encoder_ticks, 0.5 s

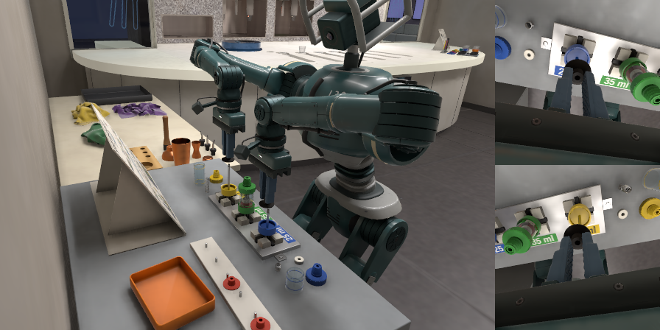R joints 113 38 -99 124 -72 85 -97, 339 -111 172, 0 0 -100, 2 -100 0, 14. L joints 114 36 -107 125 -75 78 85, 339 107 140, 0 0 -100, 1 -100 0, 14. Torso joints 390. Base. Camera 741 735 548, -44 -80 -41, -88 47 3
3331,2484,922,3460,1225,3011,939,14,3343,2463,836,3470,1193,2933,3010,14,390,0,0,2048

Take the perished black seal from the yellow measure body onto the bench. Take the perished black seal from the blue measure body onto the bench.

3245,2365,869,3294,1146,2955,888,8,3264,2462,792,3343,1123,2907,2893,8,390,0,0,2048
